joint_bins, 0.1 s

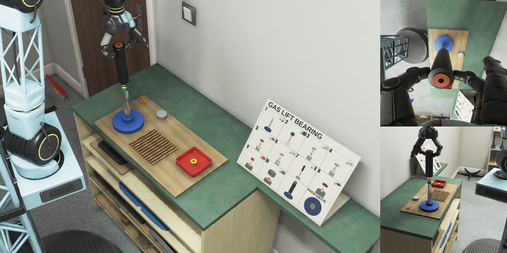R joints -34 6 1 113 0 61 20, 480 301 1194, -1 0 -100, 96 26 -1, 44, tips 0 -39 161, 30 99 175, 0 28 158, -30 99 175. Torso joints 528. Camera 26 -1191 2269, 33 64 -69, 89 -45 0

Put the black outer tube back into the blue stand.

128 128 128 129 128 127 128 49 128 128 128 128 128 128 128 128 128 128 128 128 128
